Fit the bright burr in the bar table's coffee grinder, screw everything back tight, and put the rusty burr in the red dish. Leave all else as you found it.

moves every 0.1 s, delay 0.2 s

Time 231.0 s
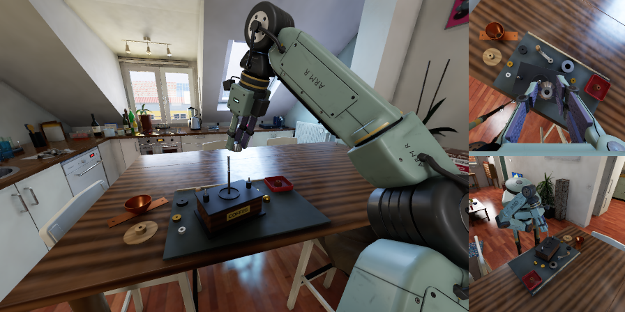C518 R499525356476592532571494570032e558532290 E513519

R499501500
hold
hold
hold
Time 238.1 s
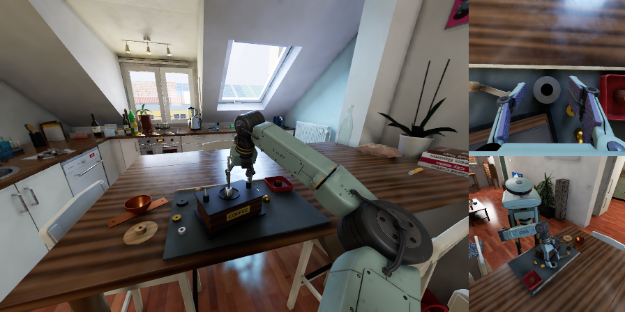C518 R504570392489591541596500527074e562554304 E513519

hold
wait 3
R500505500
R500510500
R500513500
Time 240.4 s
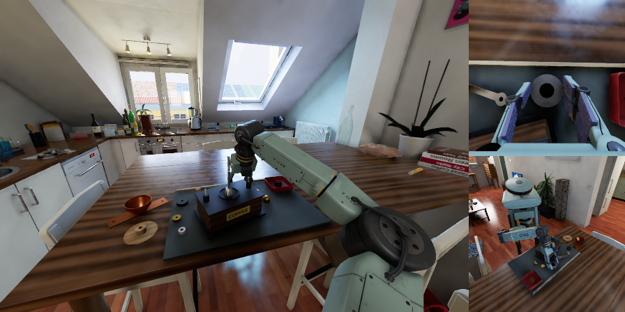C518 R504577393489591541596500527057e564557304 E513519

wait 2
R500494500
R500486500
R500471500
R500458500
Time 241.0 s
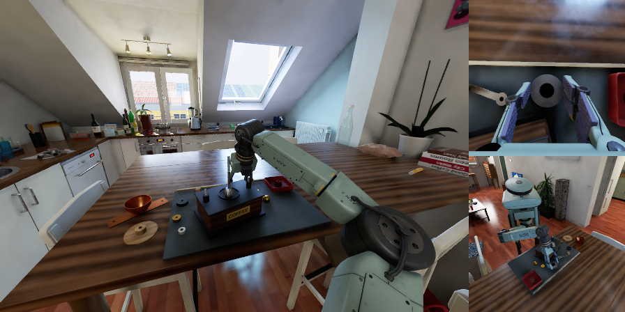C518 R504576392489591540596500527056e564557304 E513519

R500450499e483478503
R499448499
R500447500
R500448500
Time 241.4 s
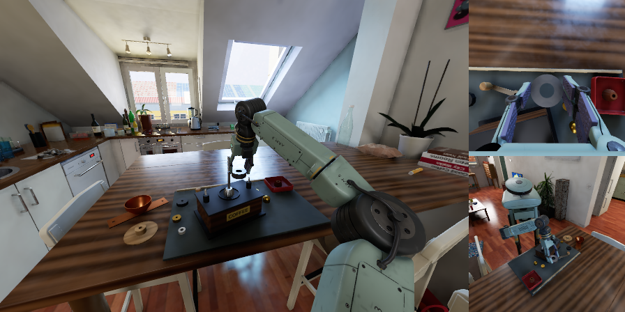C518 R504558392488591540596500527056e558550305 E513519

R500451500
R500457499501500500500
R499464494503500501500
R497472486505499502500e500493495
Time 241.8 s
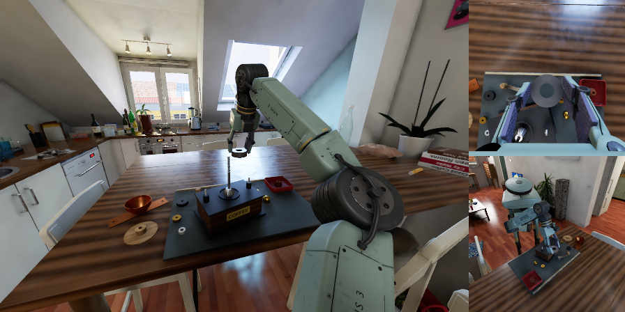C518 R504537393488591540596500527056e547538306 E513519

R495475473504497501500e509498492
R492478462502496501500e512498489
R489482454501495500500e514497486
R489488451500495500500
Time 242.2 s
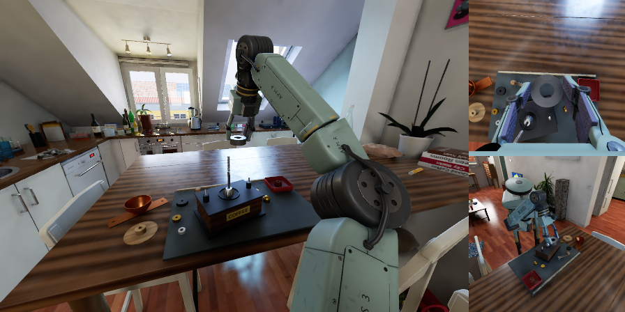C518 R502525384486588545595500530056e545534303 E513519

R489495452499495500500
R489502456498495499500
R492510468496496498500
R495516481494497498500
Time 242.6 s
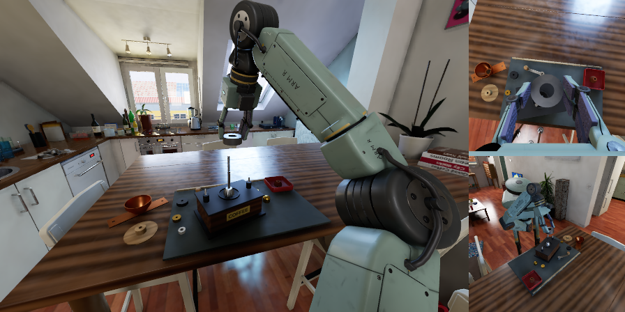C518 R497520364483588544593500537056e553533297 E513519

R497526491
R499533497
R500537499
R501537500e517525503
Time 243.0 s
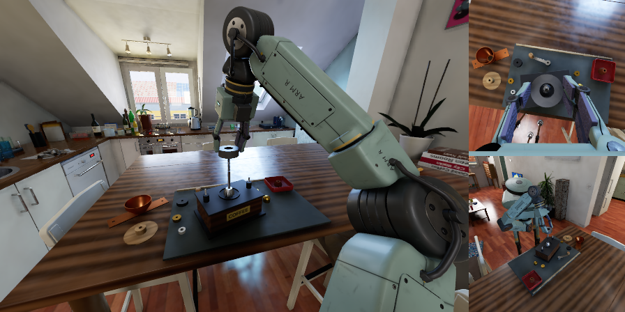C518 R495529356483591539592500540056e557536295 E513519

R500538500
R500537500
R500527499
R500518499
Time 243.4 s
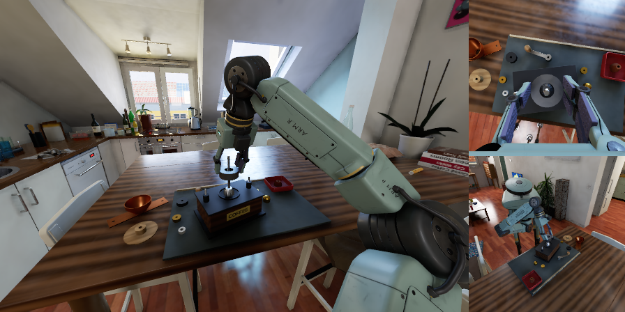C518 R495545357483591539592500540056e564546296 E513519

R500507499
R500502500
hold
hold
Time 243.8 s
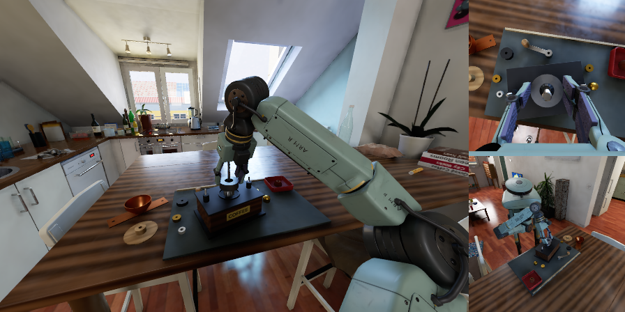C518 R495552356483591539592500540056e568551296 E513519

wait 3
R500503499
R500506499
R501509499
R500510499
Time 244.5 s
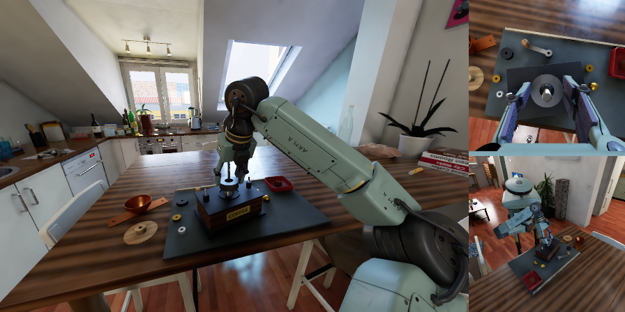C518 R495553356483591539592500540056e568551296 E513519

R500508500
R500504500
R500503499
R500504499
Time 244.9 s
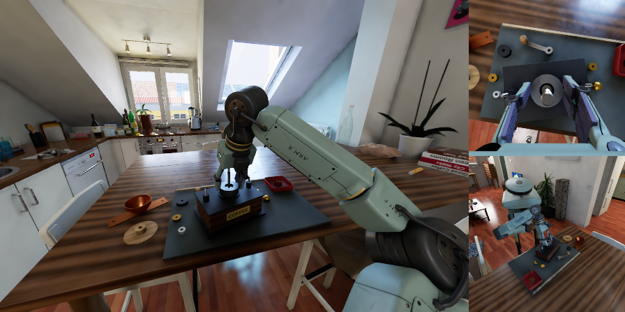C518 R495557356483591539592500540056e569553295 E513519

hold
hold
hold
hold
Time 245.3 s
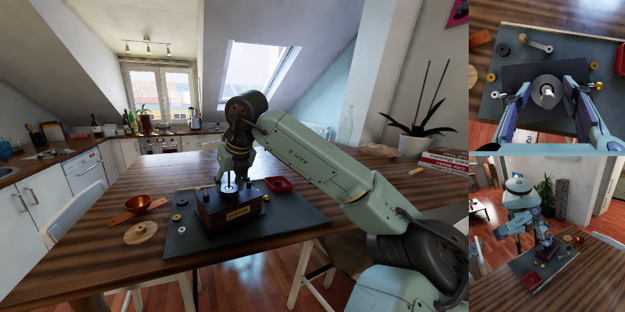C518 R495558356483591539592500540056e570554295 E513519

hold
R500500500500500500516
hold
hold
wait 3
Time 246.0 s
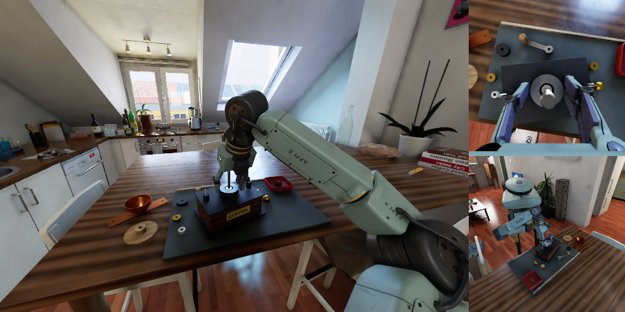C518 R495558356483591539592500540068e570554295 E513519

R500497500
R500490500
R500478500
R500465500
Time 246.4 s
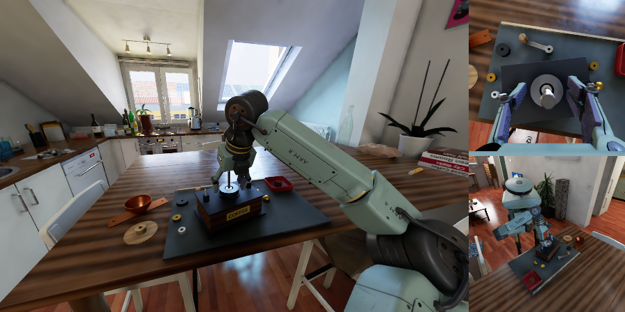C518 R495558356483591539592500540073e570554295 E513519

R500455500e483475503
R500449500e479472503
R499454500500500500520
R498461500
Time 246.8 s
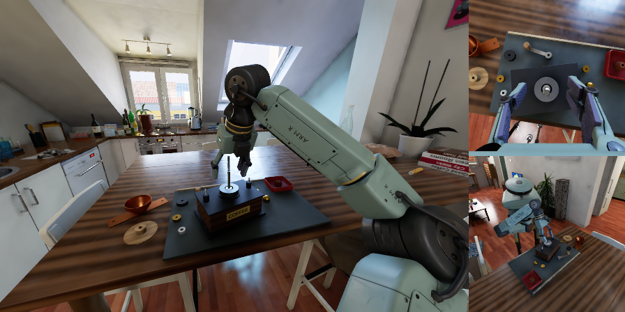C518 R496544356483591539592500540073e565546296 E513519

R490470501500498500500
R477479502501497500500
R464486503501495500500e473488513
R453492503501493500500e467494521
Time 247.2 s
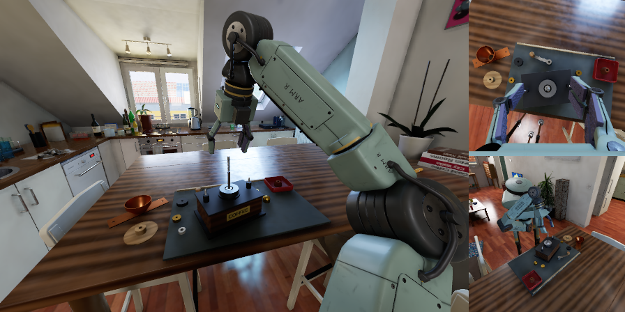C518 R494527356482591538591501541085e556536296 E513519

R448498504501493500500e465499525
R447502504501493500500e465501524
R447505503501492501500e466501521
R447508504500492501500e468502517
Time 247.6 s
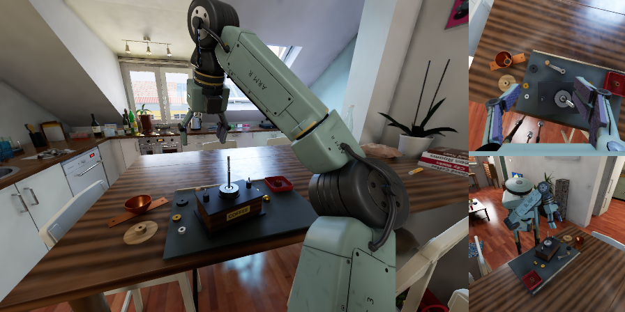C518 R475523358479591537587500549093e543532304 E513519

R447510504500492501500e467502516
R447511503501492500500e468502513
R449514503501492500500e469504512
R450516503501493501500
